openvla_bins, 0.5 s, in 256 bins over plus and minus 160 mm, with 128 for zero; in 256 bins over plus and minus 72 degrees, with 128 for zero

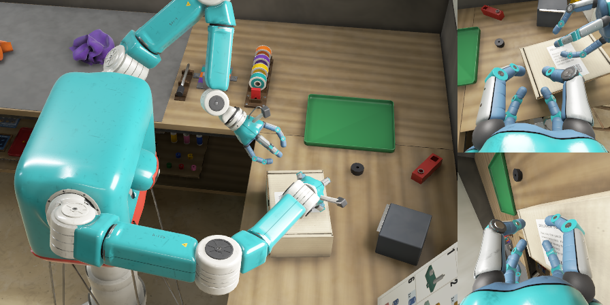R 217 97 1824, 25 -5 97, -81 54 24, 44, tips 0 -27 123, 33 0 125, 0 31 125, -26 0 123. L 124 -2 1874, 75 61 25, 19 16 -97, 40, tips 0 27 123, 27 0 123, 0 -27 123, -27 0 123. Base. Camera 1454, -1 -72 -69

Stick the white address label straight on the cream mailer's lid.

86 126 131 128 128 128 81 128 128 128 122 128 126 128 124 126 128 128 128 140 86 148 128 141 141 80 128 128 128 128 128 128 128 128 128 128 128 128 128 128 128
